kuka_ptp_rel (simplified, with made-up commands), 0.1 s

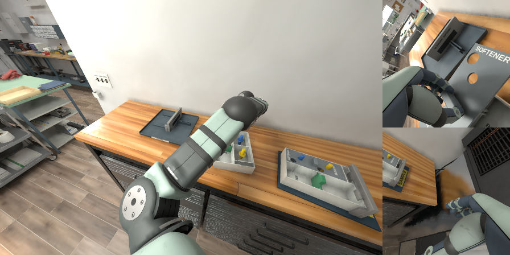R joints 170 -12 -55 77 -78 -46 34, 445 -284 1457, 0 0 -100, 100 0 0, 81, tips 13 -10 103, 18 89 104, 3 90 105, -11 90 102. L joints 121 6 -18 59 64 -66 56, 496 476 1148, 0 1 -100, 65 -76 -1, 29, tips 12 -19 104, 18 -55 105, 3 -65 106, -10 -55 102. Torso joints 842. Base. Head 60 40. Camera 97 75 1585, 38 66 -64, 87 -50 0

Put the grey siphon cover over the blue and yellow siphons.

L: PTP_REL {A1 -0.79, A2 -2.70, A3 -0.27, A4 -0.53, A5 1.16, A6 -3.30, A7 1.01}
L: GRIP(13.5)
